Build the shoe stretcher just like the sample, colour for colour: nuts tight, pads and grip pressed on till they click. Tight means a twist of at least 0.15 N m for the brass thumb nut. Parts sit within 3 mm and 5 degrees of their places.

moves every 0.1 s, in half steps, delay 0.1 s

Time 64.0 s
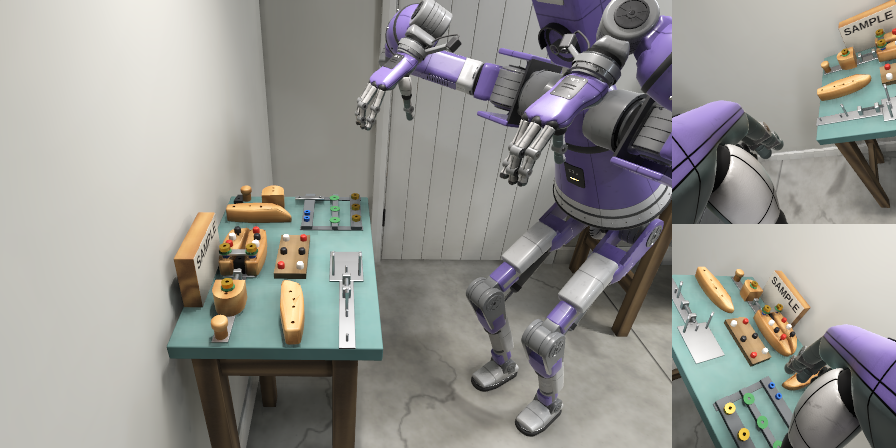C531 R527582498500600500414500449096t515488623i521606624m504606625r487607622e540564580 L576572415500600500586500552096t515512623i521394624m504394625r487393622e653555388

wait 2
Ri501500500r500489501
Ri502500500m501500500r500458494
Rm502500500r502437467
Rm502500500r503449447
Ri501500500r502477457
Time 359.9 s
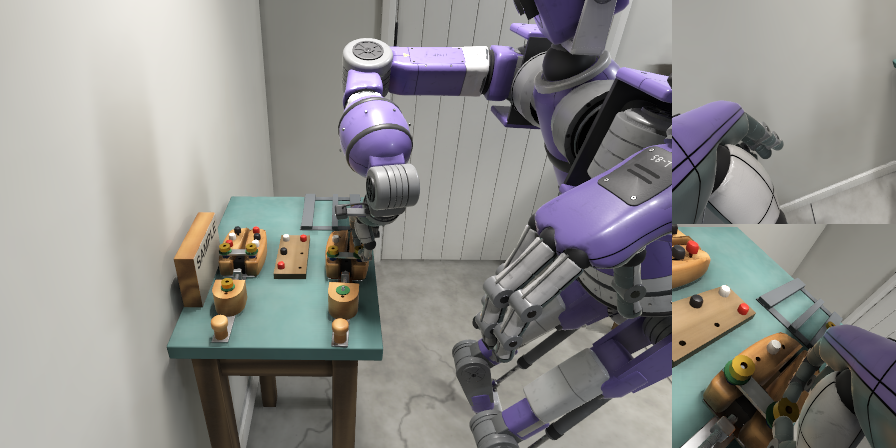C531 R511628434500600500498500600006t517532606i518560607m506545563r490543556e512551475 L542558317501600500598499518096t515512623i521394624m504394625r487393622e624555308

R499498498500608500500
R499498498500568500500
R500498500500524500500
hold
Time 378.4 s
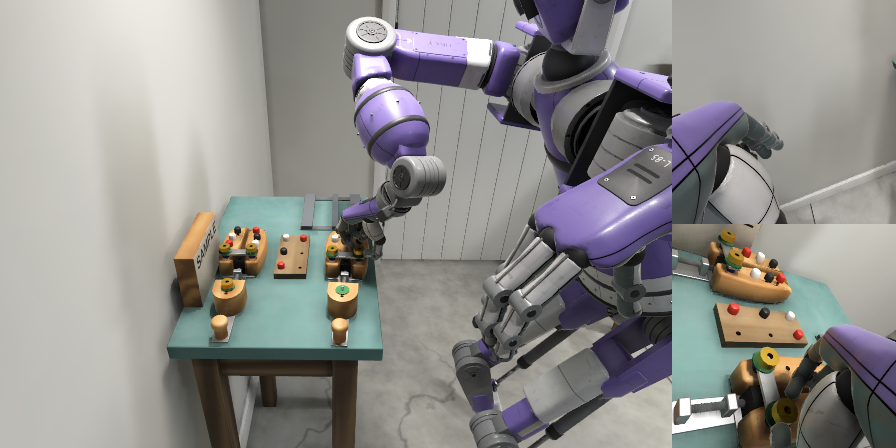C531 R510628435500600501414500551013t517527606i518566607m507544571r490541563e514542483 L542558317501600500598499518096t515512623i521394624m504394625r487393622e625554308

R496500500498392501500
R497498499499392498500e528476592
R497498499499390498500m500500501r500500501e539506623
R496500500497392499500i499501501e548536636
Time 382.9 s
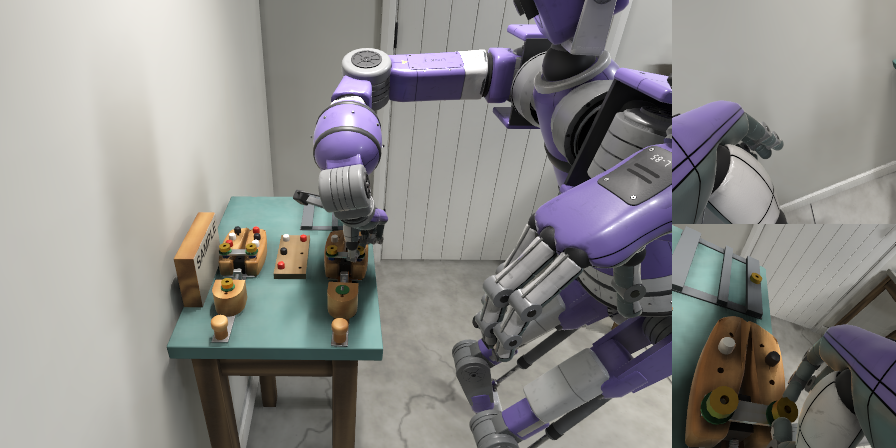C531 R510628434500600500541501591008t517531607i518563609m507544563r490543556e512555477 L542558317501600500598499518096t515512623i521394624m504394625r487393622e624554308

R501500502500432500500t499495501i499503500
R501500502500412500500t499496501i499503500
R501500502500400500500t500499500i500503500m500500502r500499502e501466502
R500500504500392500500m500499506r500499505
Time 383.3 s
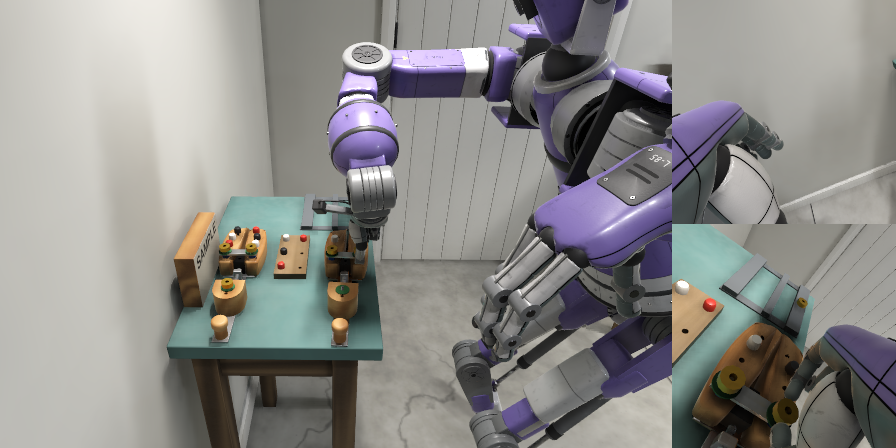C531 R510628435500600499489501599014t517526607i517566608m507544563r490543556e512550476 L542558317501600500598499518096t515512623i521394624m504394625r487393622e624554308

R497500503500392500500i500501500m500499508r500498506
R497500503500394500500t500501500m500499507r500498506
R496500502500392500500m500500505r500499505e508480560
R496498502500392500500
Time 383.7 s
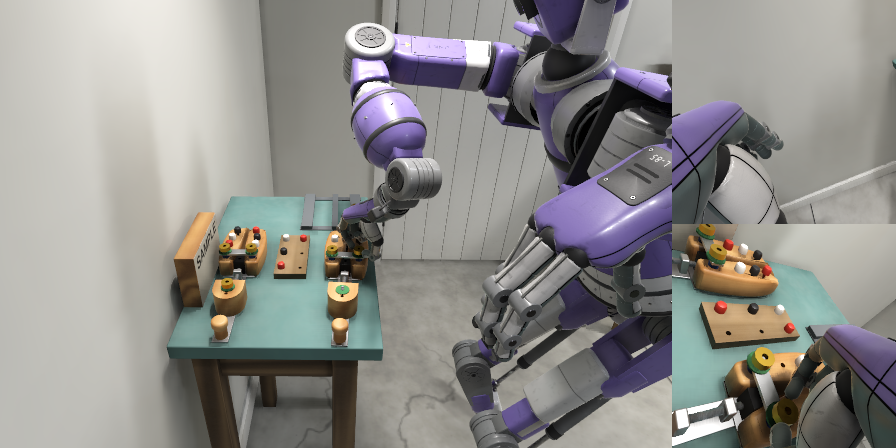C531 R510628436500600500420500560013t517527606i517567608m507543571r490540563e514543484 L542558317501600500598499518096t515512623i521394624m504394625r487393622e624554308

R496500502500392500500m500501502r500500502
R497498499498392501500
R497500497497392499500e538496610
R495500498499390498500e547528628
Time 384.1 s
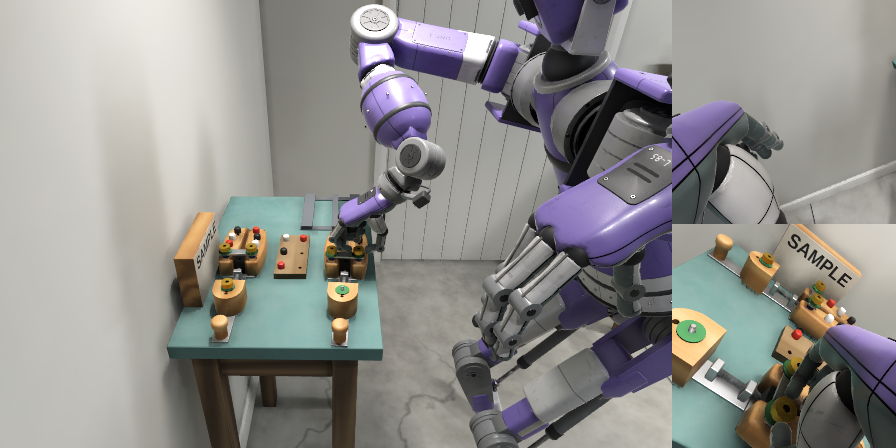C531 R509628435500600501401500485013t517527607i517566608m507544574r490540566e519538503 L542558317501600500598499517096t515512623i521394624m504394625r487393622e624554308

R496502502499392498500e554538618
R496500500497392499500e541500567
R497500497496398500500
R494496496496434500500
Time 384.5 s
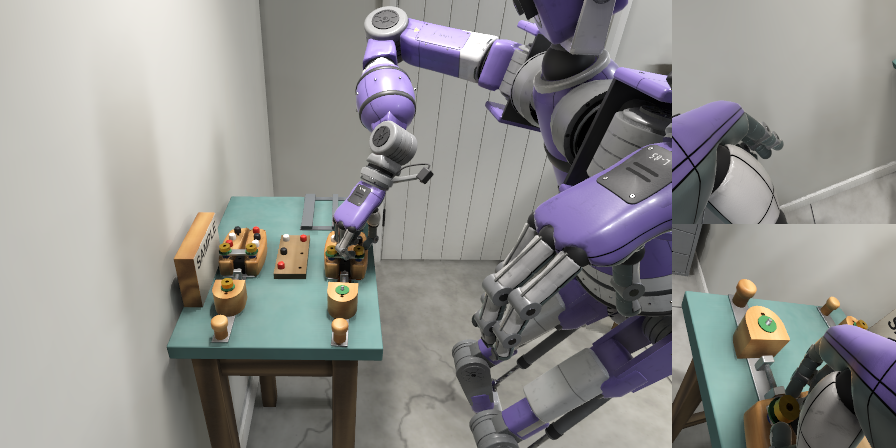C531 R509628435500600502442502418013t517527606i517567608m507544574r490540566e526537517 L542558317501600500598499518096t515512623i521394624m504394625r487393622e624555308

R493496499498474501500
hold
hold
Rt500501500i500498500
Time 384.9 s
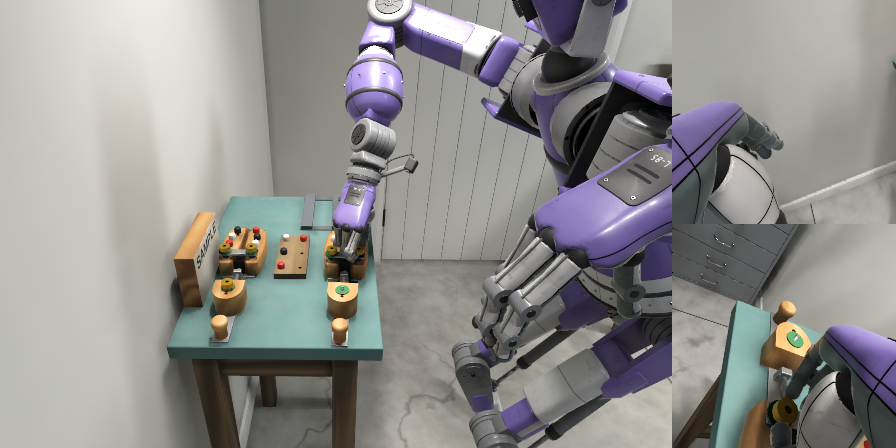C531 R509628435500600501461500408013t517527607i517567608m507544574r490540566e526533515 L542558317501600500598499518096t515512623i521394624m504394625r487393622e624554308

Rt500505500i500495500e501510508
R500502500497502499500
R500502500497504499500i500495500
R500500500500508500500t500497500i501495500e504522514
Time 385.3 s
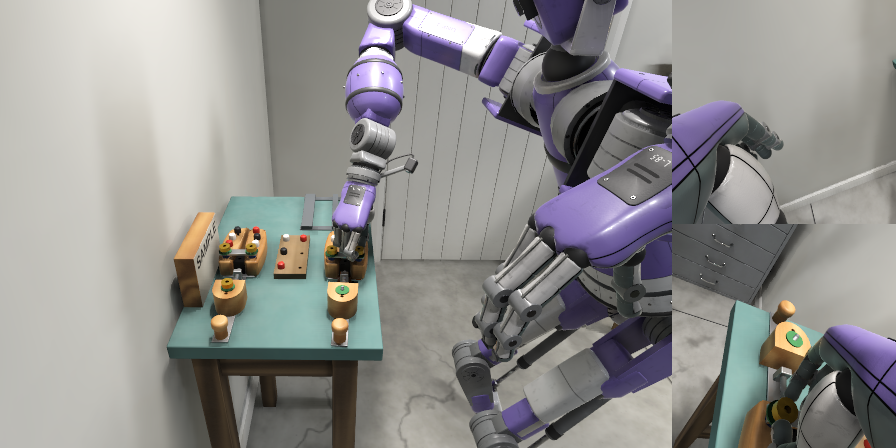C531 R509628435500600500460500409008t517531607i518563608m507544574r490540566e527535517 L542558317501600500598499518096t515512623i521394624m504394625r487393622e624554308

R502500499500516500500t501501498i501496498e507540521
R502502499500534500500t501506497i501493496m500500497r500501497e513572536
R503502501502556499500t501511495i501491494r500500497
R503500503500584500500m500500497
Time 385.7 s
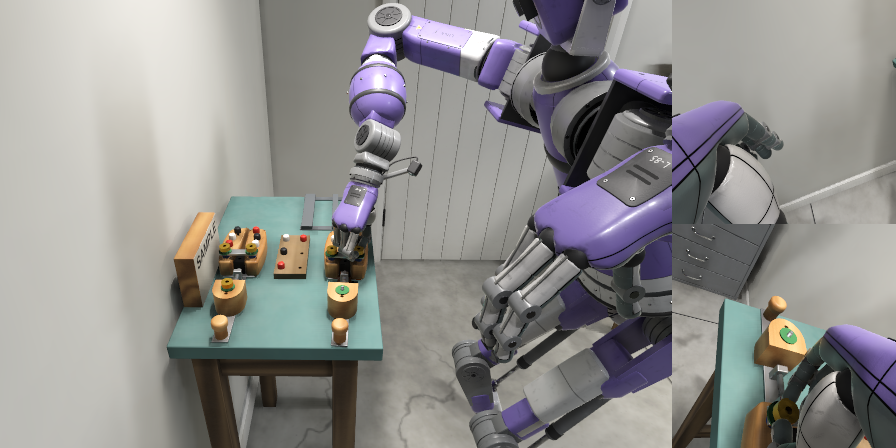C531 R509628435501600500443500418006t517531606i518561607m507544572r490540564e528548522 L542558317501600500598499518096t515512623i521394624m504394625r487393622e624555308

R501500502501604502500t502510496i502489495m500500497r500500497
R502498499501614502500m500500497e459558433
R502498499499614503500m500500497r500500497e452544407
R502500499499614503500m500500497r500501497e455538398
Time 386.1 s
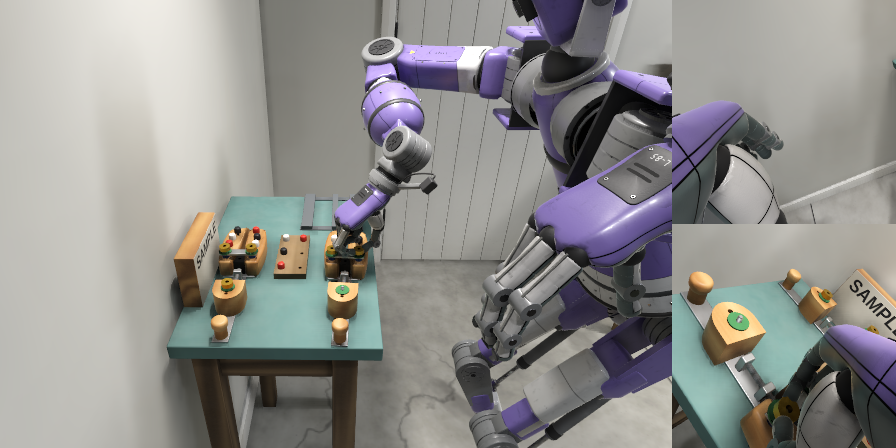C531 R509628435501600500402501478005t518532606i518561608m507544569r490540561e521560511 L542558317501600500598499518096t515512623i521394624m504394625r487393622e624554308

R502500499500614500500e457510388
R501500497502616499500m500500497r500501497e460478380
R501500497504616500500e469456385
R501498497504614500500e480446402
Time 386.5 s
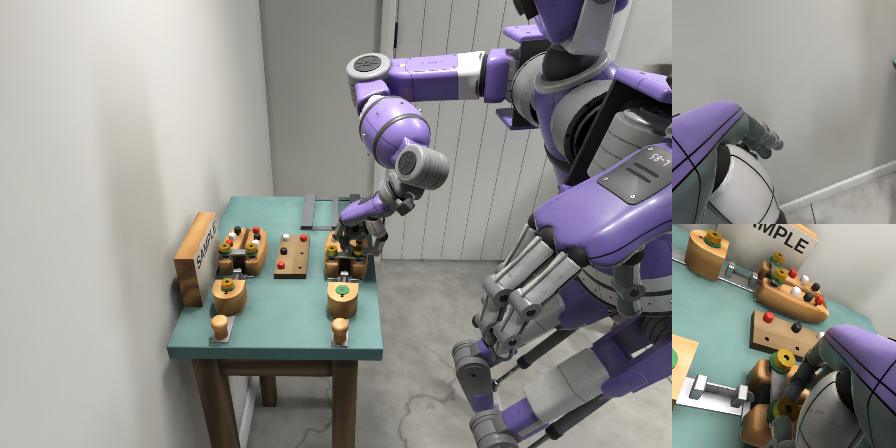C531 R510628435501600499418501558005t518532606i518561608m507544565r490541557e514558488 L542558317501600500598499518096t515512623i521394624m504394625r487393622e624554308

R499498498503614501500m500501498r500502499e490448420
R499498498503616501500e496470443
R499498498502614499500e499488468
R501498497500614500500
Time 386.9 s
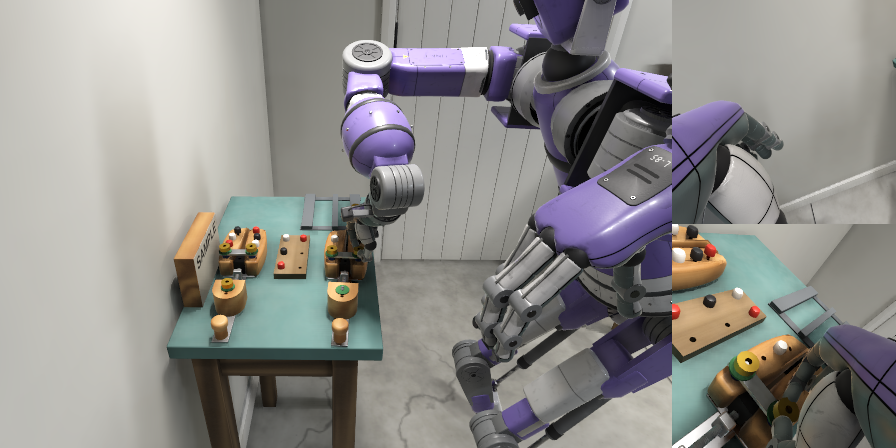C531 R510628435500600500488500599006t518532606i518561608m507545563r490543556e512552475 L542558317501600500598499518096t515512623i521394624m504394625r487393622e624554308

R501500497500606500500e500516504
R502500499500568500500
R500498500500526500500
hold
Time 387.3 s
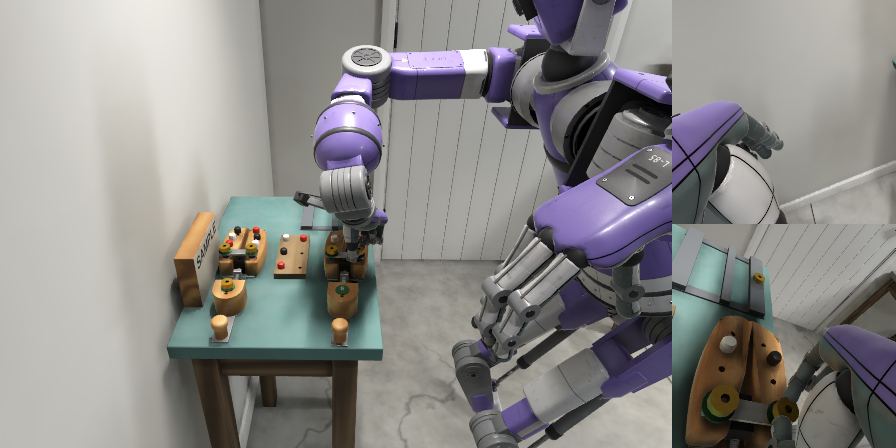C531 R510628434500600500547500588006t518532606i518560608m507545563r490543556e512554476 L542558317501600500598499518096t515512623i521394624m504394625r487393622e624554308

hold
R500498500500498500500t500505498i501494498
R500498500500494500500t500500499i500499500
R500498500500486500500t500499500i500501500
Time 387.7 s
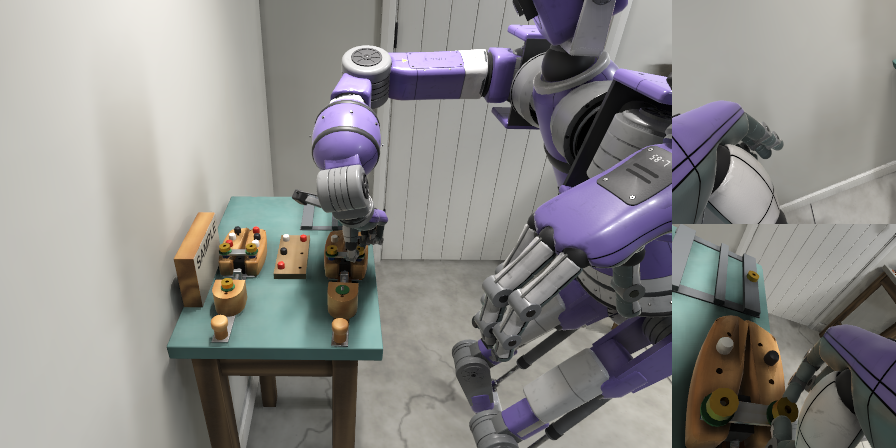C531 R510628434500600500546500589007t518531607i518561609m507545563r490543556e512554476 L542558317501600500598499518096t515512623i521394624m504394625r487393622e624554308

R500500500500476500500t500498500i500501499
R501500502500452500500t500498500i500502499
R501500502500430500500t500497499i500502499
R501500502500412500500t500496501i500503500
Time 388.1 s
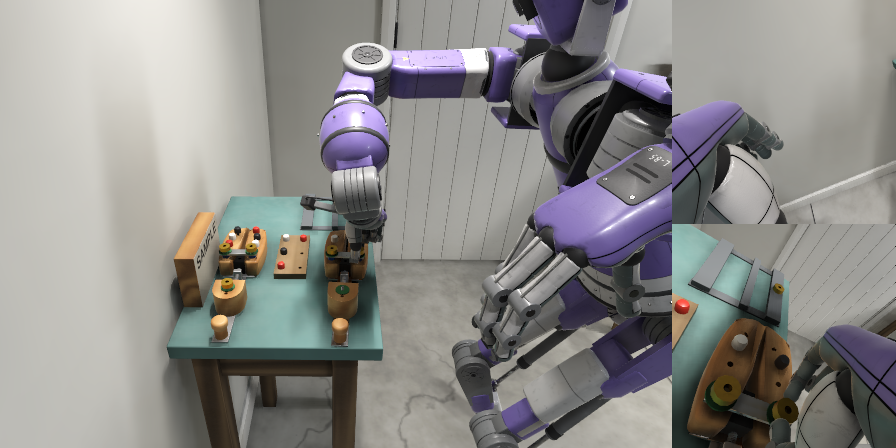C531 R510628435500600500514500599011t519529606i518564608m507545563r490543556e512552475 L542558317501600500598499518096t515512623i521394624m504394625r487393622e624554308

R499500503500398500500t499496500
R500500504500392500500t499500500i499502500m500499502r500499502e503458512
R497498503498394501500m500499506r500498506
R497498503500392500500i500501500m500498507r500497507
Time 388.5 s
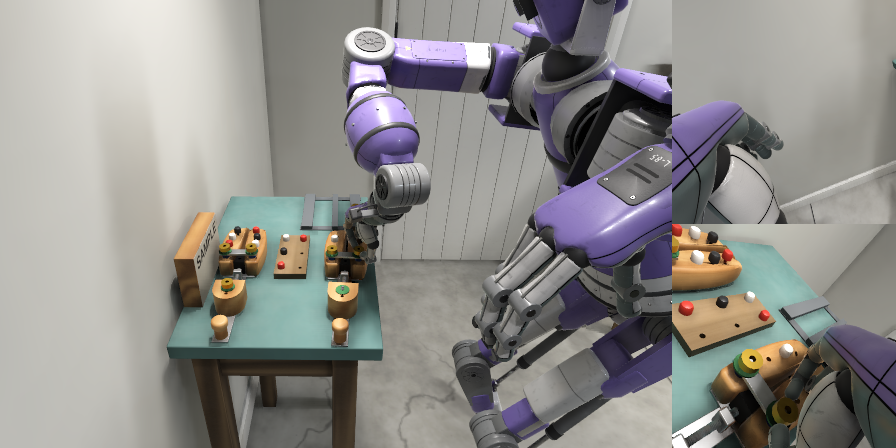C531 R510628435500600500440500580013t518527607i517566608m507544565r490542558e513544478 L542558317501600500598499518096t515512623i521394624m504394625r487393622e624554308

R497500503500394500500m500499507r500498506e508486562
R496500502500390500500m499500505r500499504
R496500502498394501500m499501504r500500503
R497500499498392501500e528478597
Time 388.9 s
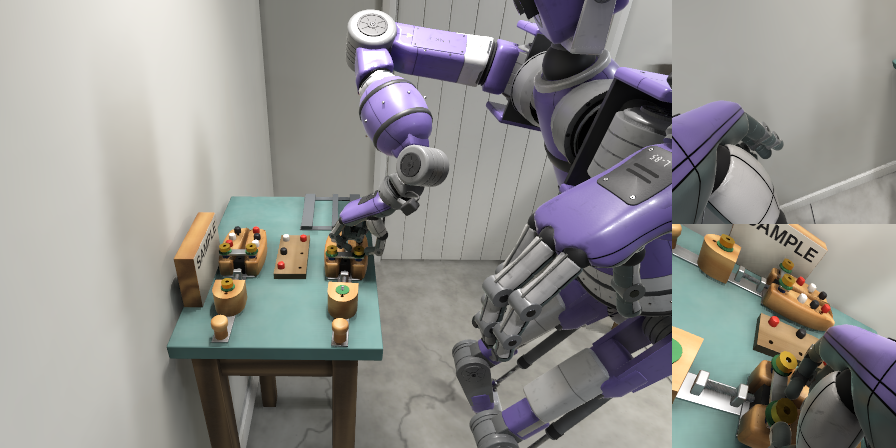C531 R509628436500600500401500512012t518527606i517566608m506543573r490540565e516538492 L542558317501600500598499518096t515512623i521394624m504394625r487393622e625554308

R497500497499394498500e537512625
R495500498499390498500e549536633
R494500500497392499500e556536618
R496500500497396499500e539510573
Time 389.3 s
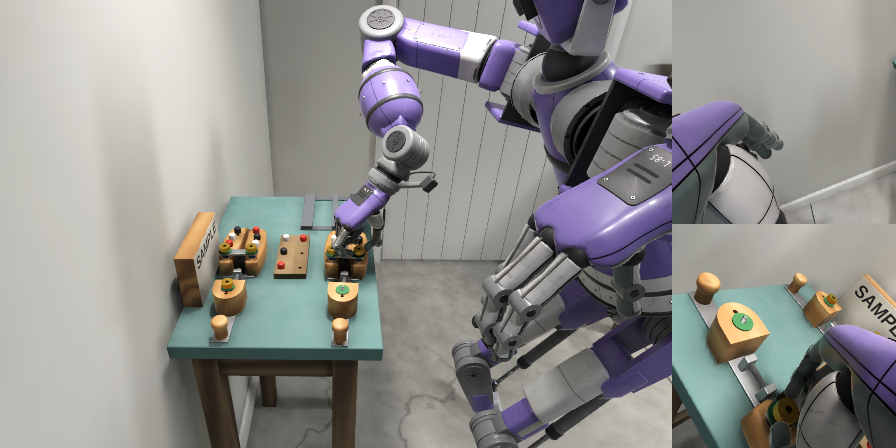C531 R509628435501600501423501437013t518527606i518567608m506544574r490540566e525543516 L542558317501600500598499517096t515512623i521394624m504394625r487393622e624554308

R497500497497404499500
R494498496496434502500
R493496499496474502500
hold
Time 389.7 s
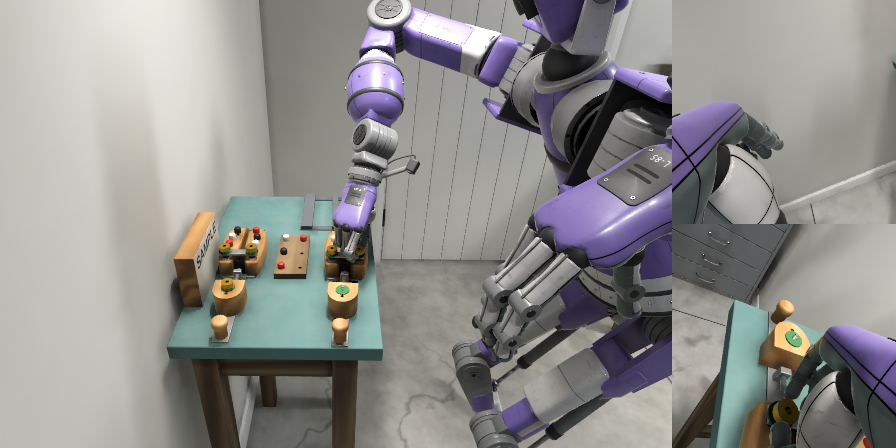C531 R509628435499600500461500408013t518527606i518567608m506544574r490540566e527535517 L542558317501600500598499518096t515512623i521394624m504394625r487393622e624554308

R498500501
Rt500502500i500498500
Rt500505500i500495500
R500502500
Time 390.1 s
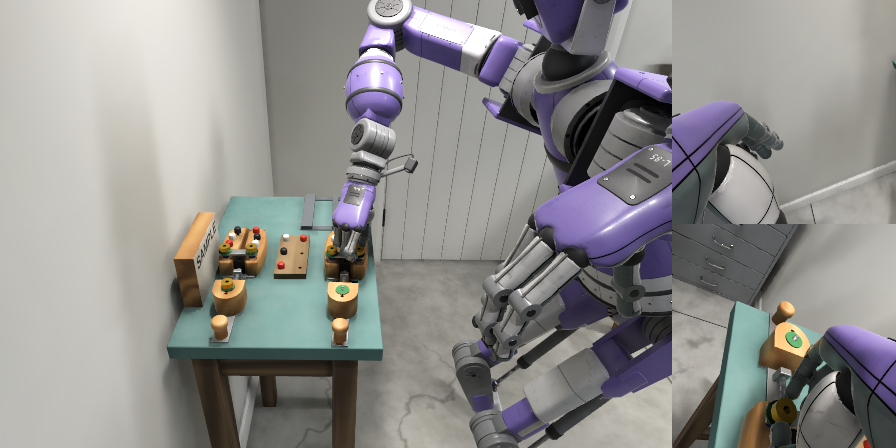C531 R509628435500600500461500408010t518529606i518565608m506544574r490540566e527535516 L542558317501600500598499518096t515512623i521394624m504394625r487393622e624554308

R501502502499502498500t500502500i501495500e502512504
R500500500499504498500t500497500i501495500e504514514
R502500499502508499500t500499499i500498499e504524514
R502502499502512499500t500504498i500495497m500500499r500500499e504536516
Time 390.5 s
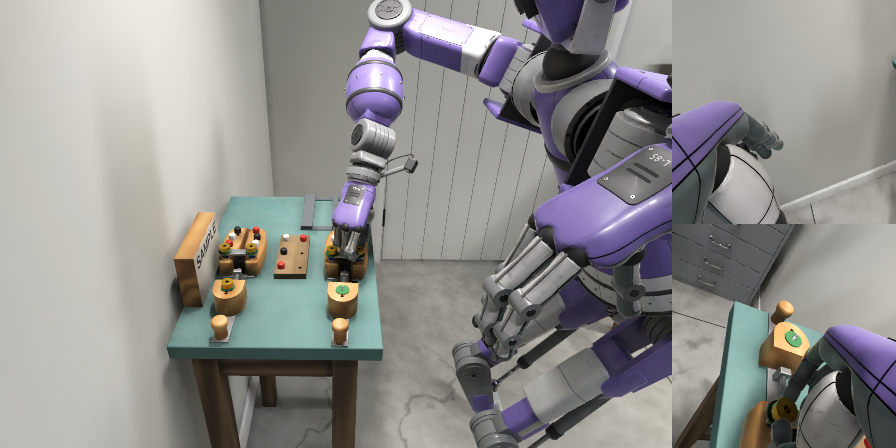C531 R509628435500600500458500409009t517529606i518561609m506544574r490540566e527538518 L542558317501600500598499518096t515512623i521394624m504394625r487393622e625554308

R503504501500530500500t501509496i502492494m500500497r500500497
R503500501500552500500t501510496i502490495
R503500501500580500500t501510496i502489495m500500497r500500497
R503500501501602502500m500500497r500500497
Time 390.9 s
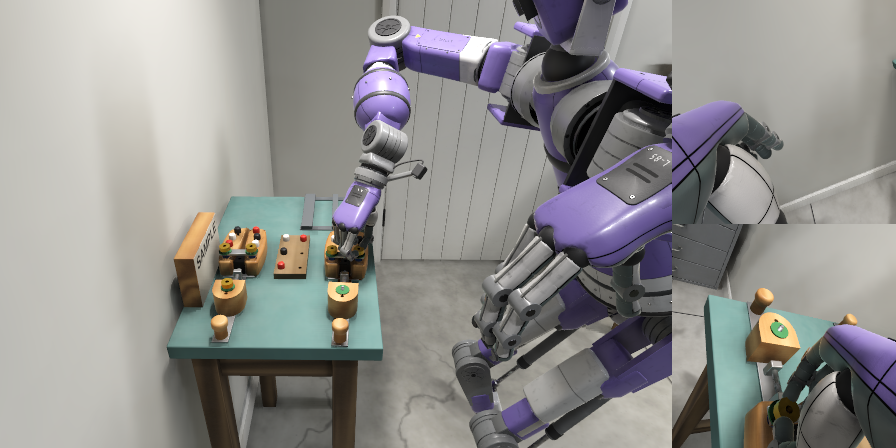C531 R509628435501600501428501430005t517532605i518561607m506544571r490540563e528551522 L542558317501600500598499518096t515512623i521394624m504394625r487393622e624554308

R502498499501612502500m500500497e460554435
R502500499499616503500t502509496m500500497r500501497e449538409
R502500499501614502500
R502500499503614501500m500500497r500501497e456518384
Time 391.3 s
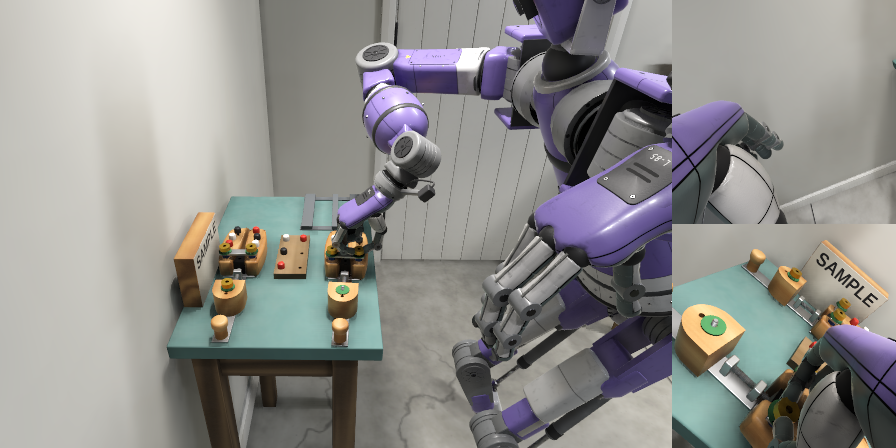C531 R510628435501600499400501506005t517532606i518561607m506544567r490541559e519562506 L542558317501600500598499518096t515512623i521394624m504394625r487393622e624554308

R501500497503612501500e459478383
R501500497503616501500m501500497r500501498e468454383
R501500497503614501500e480446400
R501498497503616501500e490454413
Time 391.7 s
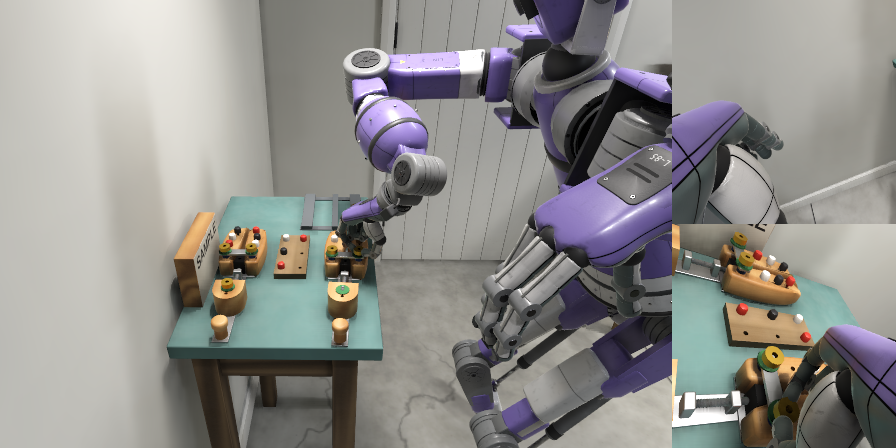C531 R510628435500600499436501577005t518532606i518561607m507544564r490542557e513555484 L542558317501600500598499518096t515512623i521394624m504394625r487393622e624554308

R499498498502616499500m500501499r500501499e496472439
R499500498500614500500
R501500497500616500500e500500485
R501500497500612500500
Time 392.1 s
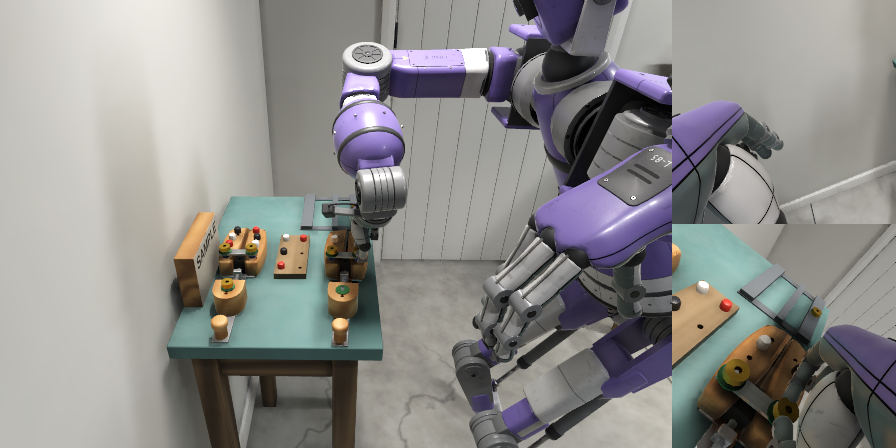C531 R510628435500600499515501599006t518532606i518560608m507545563r490543556e512552476 L542558317501600500598499518096t515512623i521394624m504394625r487393622e624554308

R501498497502576499500
hold
R500500500500506500500
hold
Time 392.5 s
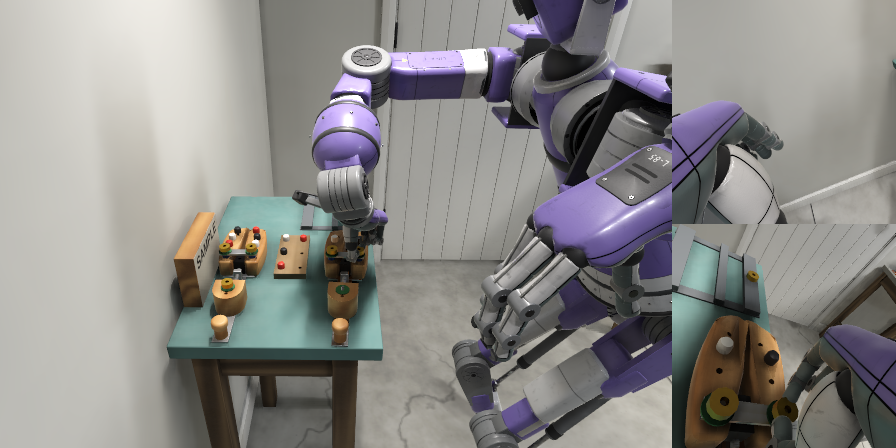C531 R510628434500600500547500588006t518532606i518560608m507545563r490543556e512554476 L542558317501600500598499518096t515512623i521394624m504394625r487393622e624554308

Rt501508497i502491496
R500498500500498500500t500503498i501496498
R500498500500494500500t500499500i499500500
R498498501498488501500i499501500
R501500502498480501500t500498500i500501499
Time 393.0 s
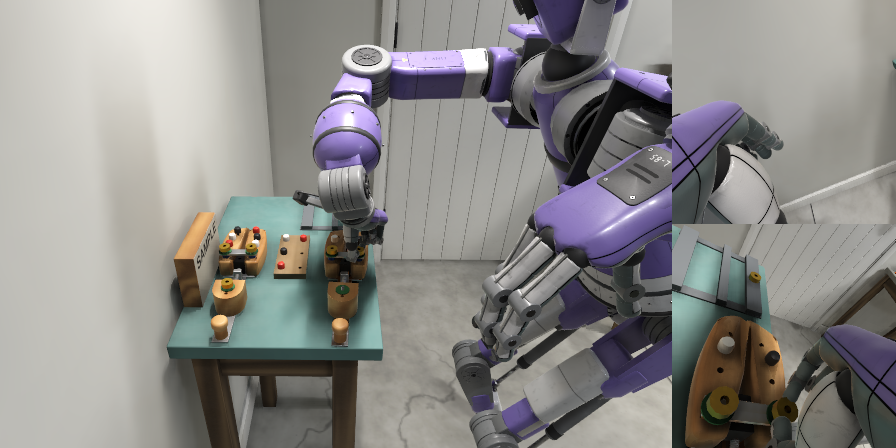C531 R510628434500600500543500590008t518531607i518562608m507545563r490543556e512553476 L542558317501600500598499518096t515512623i521394624m504394625r487393622e624554308

R501500502500458500500t500498499i500502499e500484489
R501500502500436500500t500496500i500503499
R501500502500414500500t499496500
R500498504500400500500t499498500i499503500m500500501r500499501
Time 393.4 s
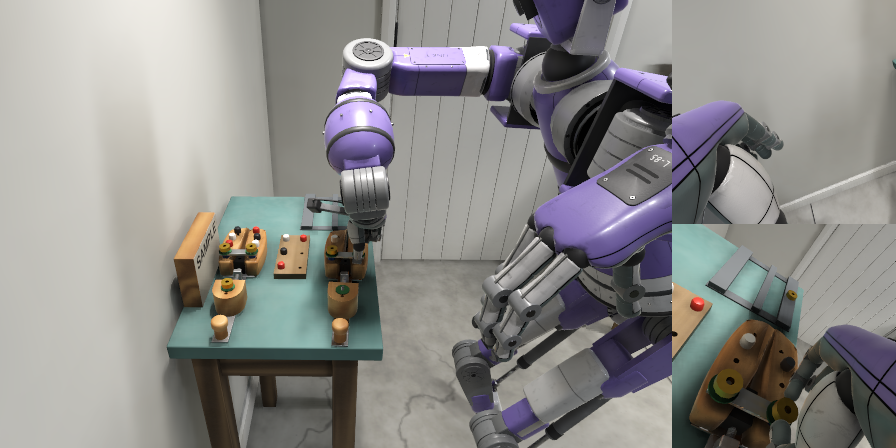C531 R510628435500600499500501600013t518527607i518565607m507545563r490543556e512549475 L542558317501600500598499518096t515512623i521394624m504394625r487393622e624554308

R500500504500392500500m500499505r500498505
R497500503500392500500t500501500m500498507r500497506e504458520
R496500502500394500500m500499507r500498507e505466537
R498500501500392500500t500501500m499500506r500499505e506500567
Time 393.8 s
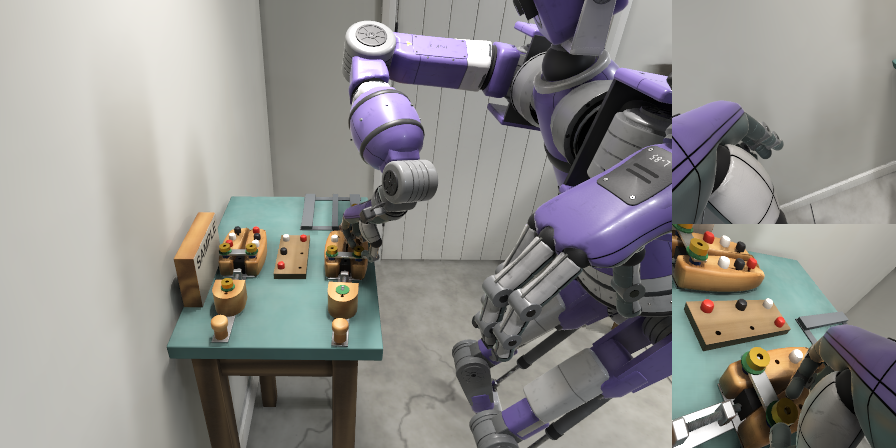C531 R510628435501600500428500570013t518527606i517567607m507543570r490540562e513542479 L542558317501600500598499518096t515512623i521394624m504394625r487393622e624554308

R498500501498392501500r500500504e510502587
R496500502498394501500m500500503
R496500500498392501500
R495498498498392501500e537488608
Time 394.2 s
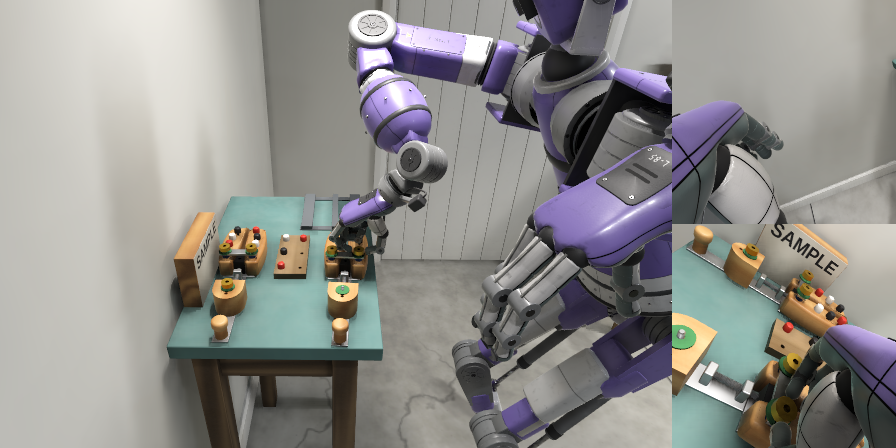C531 R510628435500600500400500496012t517527606i517566607m506543574r490540566e517539497 L542558317501600500598499518096t515512623i521394624m504394625r487393622e624554308

R496500500499392498500e551530626
R496502502499392498500e556540622
R496502500497394499500e543510575
R496500495497396499500
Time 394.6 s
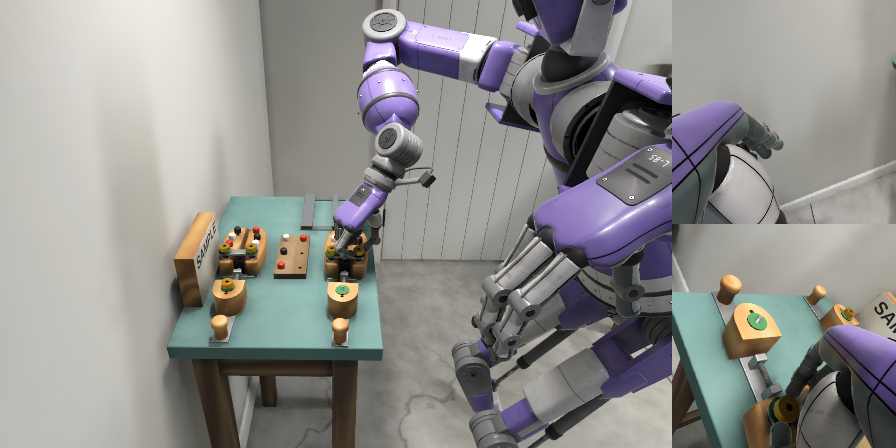C531 R510628435501600502433502426013t517527606i517567607m507543574r490540566e526543519 L542558317501600500598499517096t515512623i521394624m504394625r487393622e624554308

R494496496496426502500
hold
R496498502499496498500
hold
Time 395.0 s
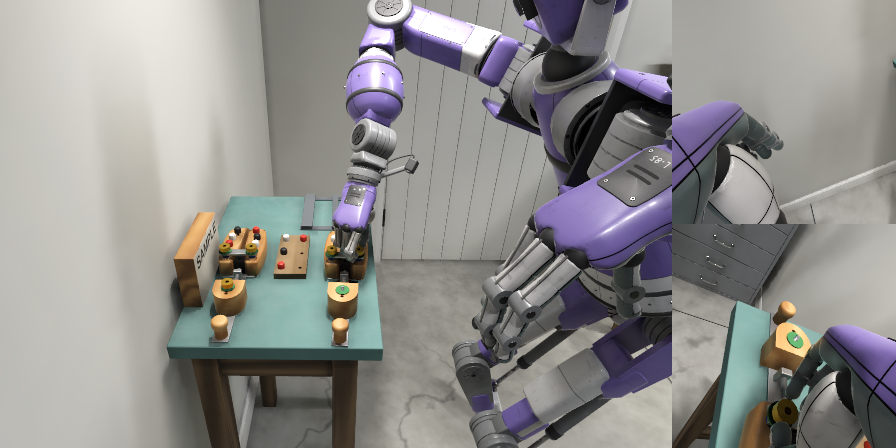C531 R509628435500600500461500408013t517527606i517567607m507543574r490540566e526534516 L542558317501600500598499518096t515512623i521394624m504394625r487393622e624554308

hold
Rt500501500i500499500
Rt500505500i501495500e502514510
R500502500498502501500
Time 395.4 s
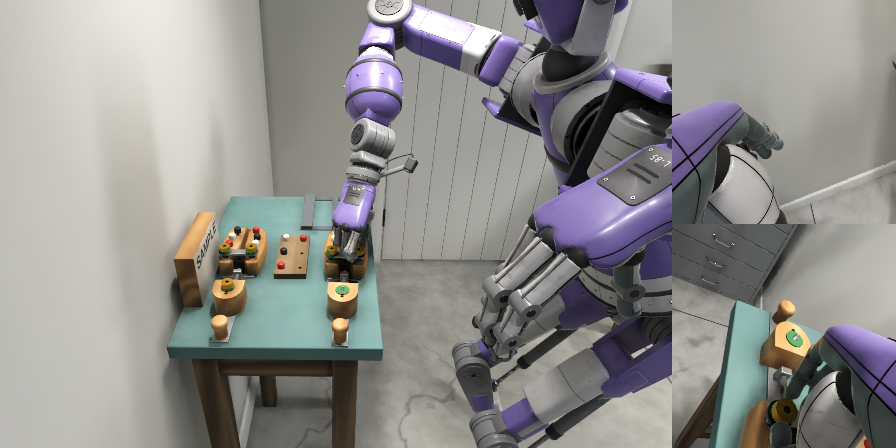C531 R509628435500600501460501408011t518528606i517566607m507543574r490540566e526535516 L542558317501600500598499518096t515512623i521394624m504394625r487393622e624554308

R500502500498504501500i500495500
R500502500500508500500t500497500i500495500
R500500500500516500500t500501498i500497498e507534521
R502502499500534500500t501510495i502490494m500500497r500500498
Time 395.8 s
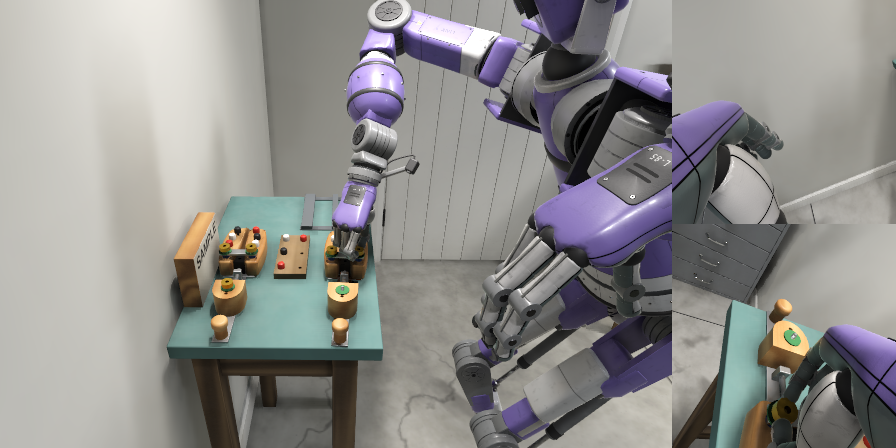C531 R509628434500600500454500411008t517529606i518561608m507543574r490540566e527540519 L542558317501600500598499518096t515512623i521394624m504394625r487393622e625554308

R501502502502556499500t502519491i503484490r500500497
R501502502500576500500t503520490i504483489m500500497
R503504501500588500500t503521489i503480488m500500497r500500497
R504504498500592500500m500500497r500500497
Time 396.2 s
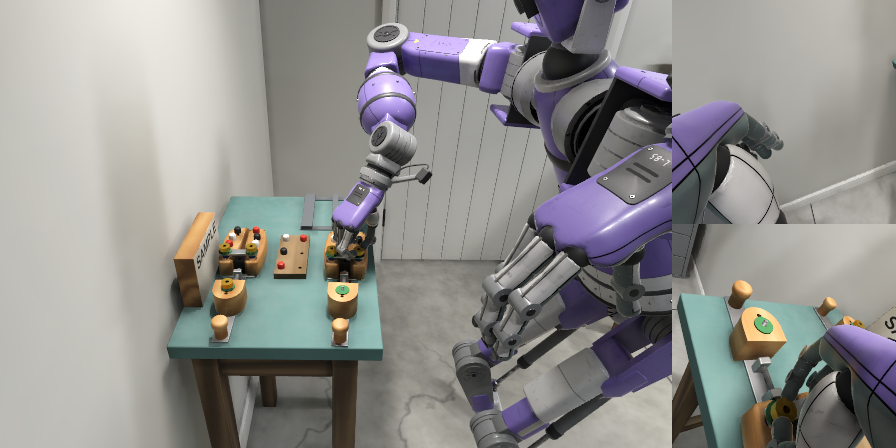C531 R509628435500600500416501445006t518531606i518561607m507543570r490540563e527554520 L542558317501600500598499518096t515512623i521394624m504394625r487393622e625554308

R502506499500592500500m500500497e459538428
R502506499500594500500m500500497r500501497
R502508499500592500500e463534411
R501508497502592499500m500500497r500501497e463510403
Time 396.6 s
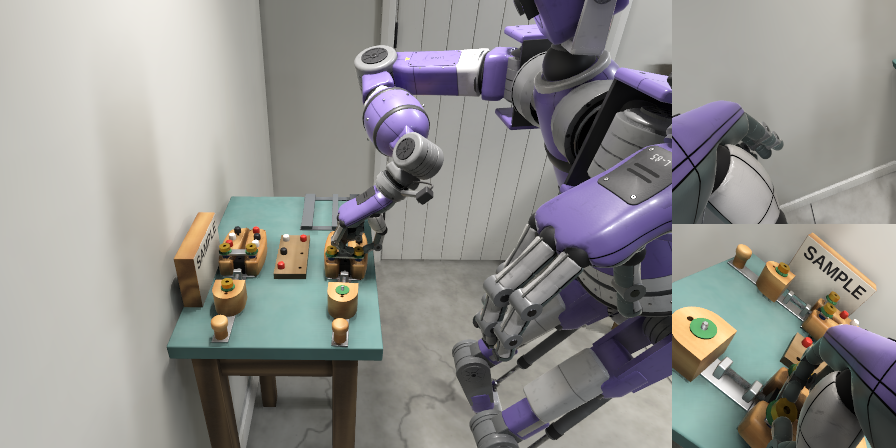C531 R509628435500600499400500510006t518531606i519561608m507543567r490541559e519562505 L542558317501600500598499518096t515512623i521394624m504394625r487393622e624554308

R501508497502594499500e464480400
R501508497502592499500e473468405
R499508498502592499500m500501498r500501499e481460413
R499508498502576499500e489468433
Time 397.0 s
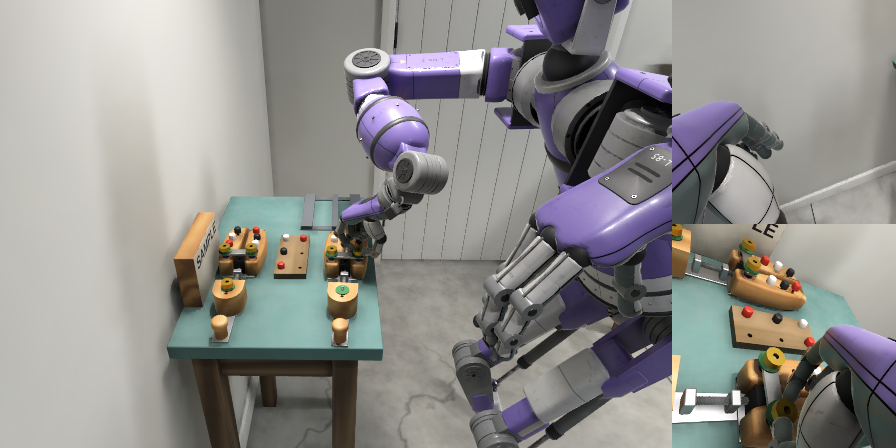C531 R510628435500600499429500570006t517531606i519561607m507543564r490542557e513556486 L543558317501600500598499518096t515512623i521394624m504394625r487393622e624554308

R499508498502558499500e495480452
R497508499500548500500e498488468
R498508501500548500500e499496477
R498508501499548498500e499492477
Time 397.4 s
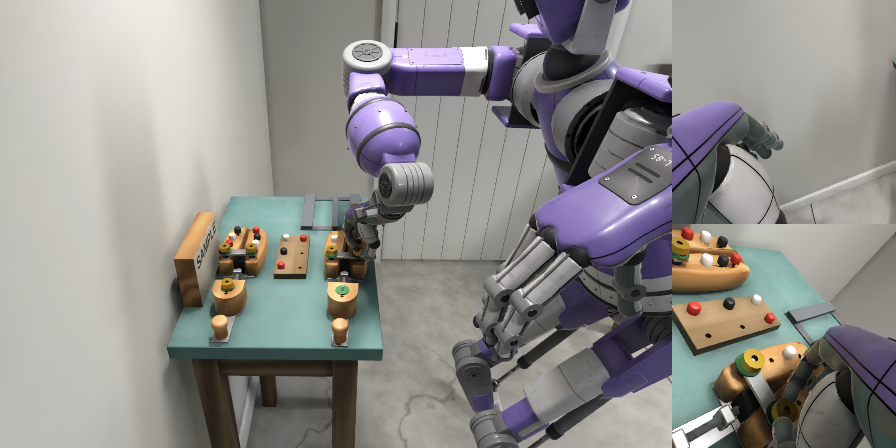C531 R510628435499600500460500592006t517531606i519561608m507544563r490542556e513552479 L543558317501600500598499518096t515512623i521394624m504394625r487393622e625554308

R497508499499548498500e500494478
R497508499500550500500
R498508501500550500500
R498508501500548500500
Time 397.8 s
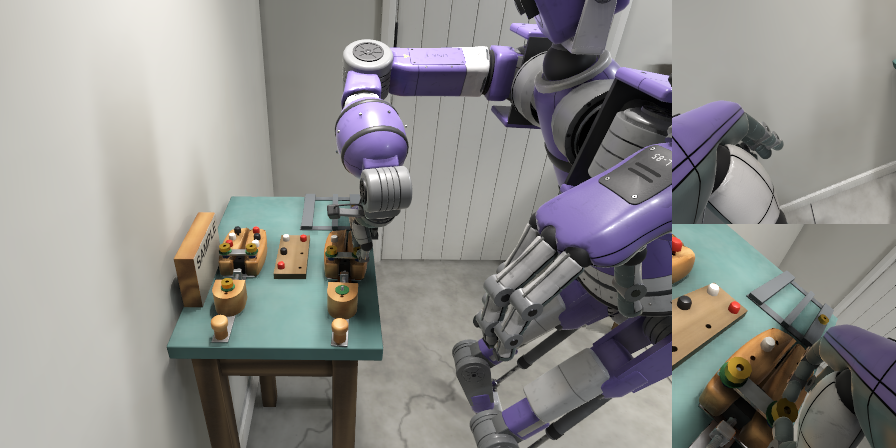C531 R510628435499600500494500600006t517531606i519561608m507544563r490542556e512552476 L542558317501600500598499518096t515512623i521394624m504394625r487393622e624554308

R498508501499548498500
R498508501499548498500
R498508501500550500500
R498508501500550500500
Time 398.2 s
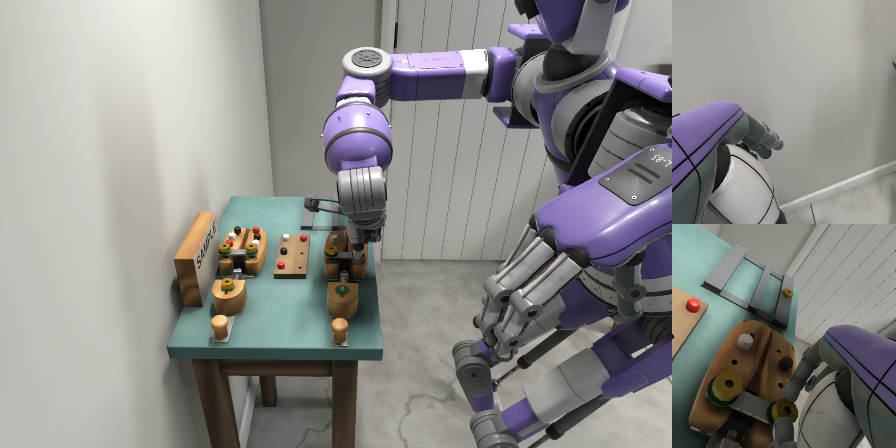C531 R510628435500600500529500596006t516531606i519562608m507544563r490542556e513555476 L542558317501600500598499518096t515512623i521394624m504394625r487393622e624554308

R498508501500546500500
R498508501500536500500
R498508501500526500500
R498508501499518498500
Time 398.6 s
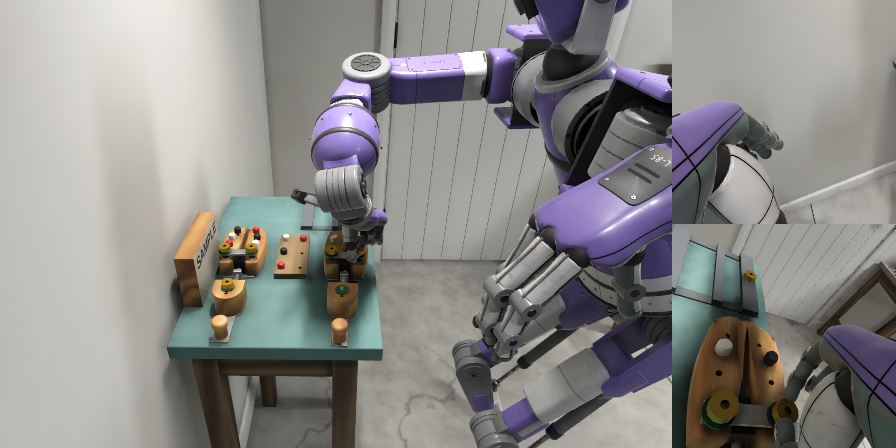C531 R510628434500600501552500585006t515532606i519562608m507544563r490542556e513557477 L542558317501600500598499518096t515512623i521394624m504394625r487393622e624554308

R499508503497518499500
R501508502498518501500
R500508500500518500500t507521488m500501499r500501499
R500508500500518500500
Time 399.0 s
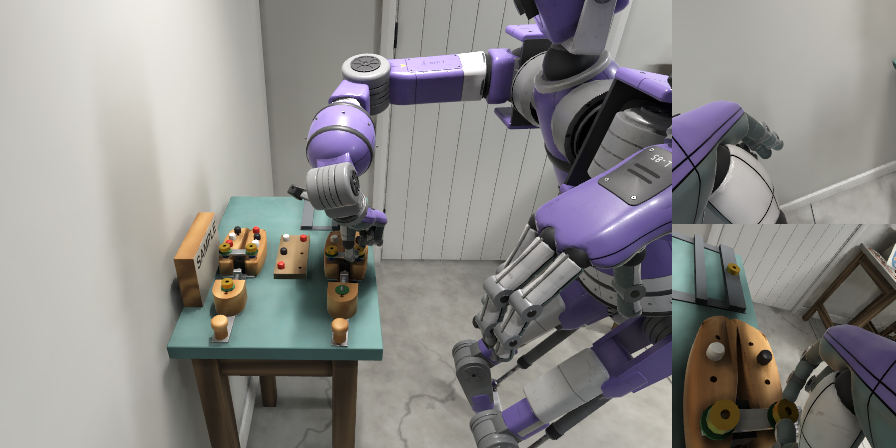C531 R510628434500600500562500579007t515531606i519562608m507544563r490543556e513558479 L542558317501600500598499518096t515512623i521394624m504394625r487393622e624554308

R500508500500518500500
R500500500500494500500
hold
hold
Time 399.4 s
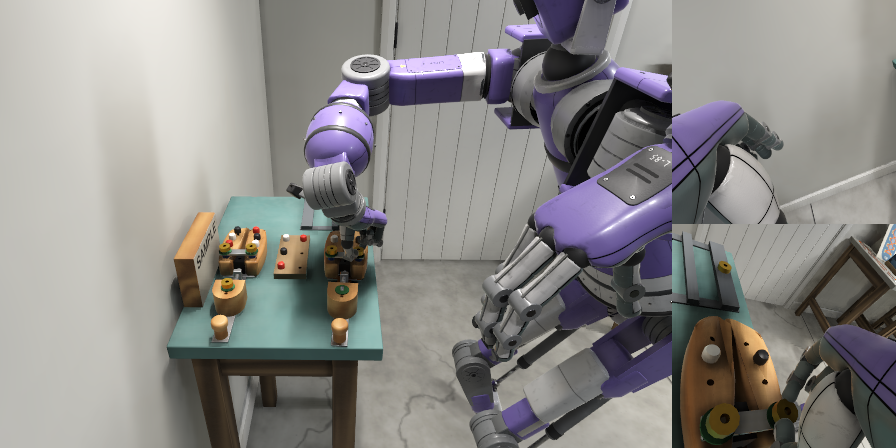C531 R510628434500600501561500579007t516531607i519561608m507545562r490543555e513558479 L542558317501600500598499518096t515512623i521394624m504394625r487393622e624554308

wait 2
R498502501
R498504501
R498506501500506500500
R498508501500510500500
R498508501500514500500
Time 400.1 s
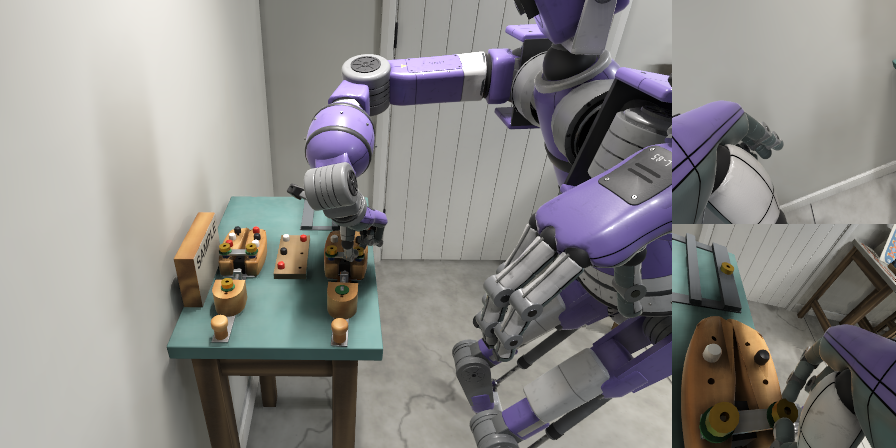C531 R510628434500600501564500577007t516531607i519562608m507545562r490543555e513558479 L542558317501600500598499518096t515512623i521394624m504394625r487393622e624554308

R500508500500518500500
R500508500497520499500
R500508500497520499500t508521488
R500508500500516500500
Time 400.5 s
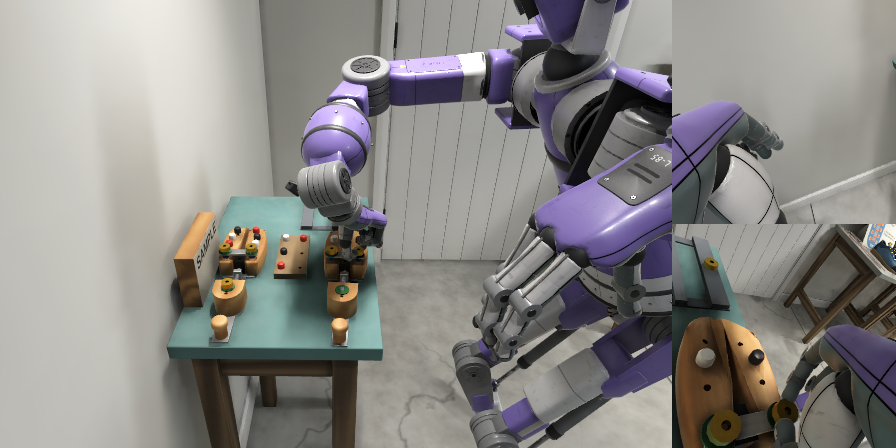C531 R510628434500600500572500569007t515531607i519562608m507545562r490543555e513559480 L542558317501600500598499518096t515512623i521394624m504394625r487393622e624554308

R500508500500512500500
R498508501500510500500
R498508501500510500500
R500508500500508500500
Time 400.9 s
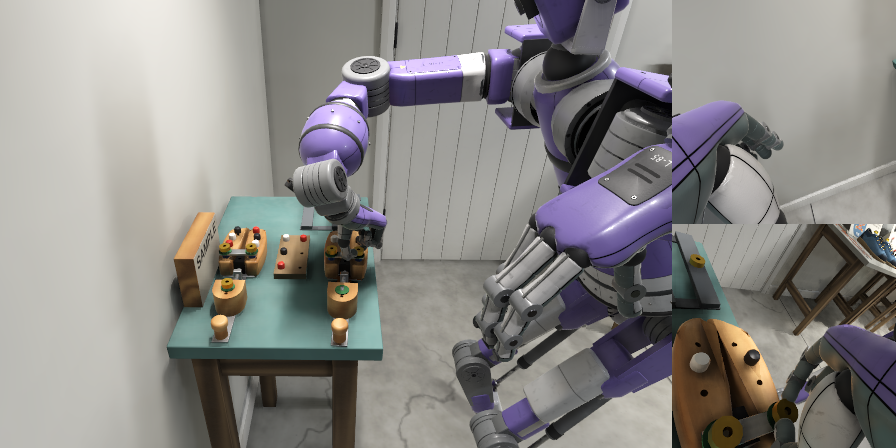C531 R510628434500600501577499564007t515531607i519562608m507545562r490543555e513559480 L543558317501600500598499518096t515512623i521394624m504394625r487393622e624554308

R500508500498508501500
R498500501500500500500
hold
hold
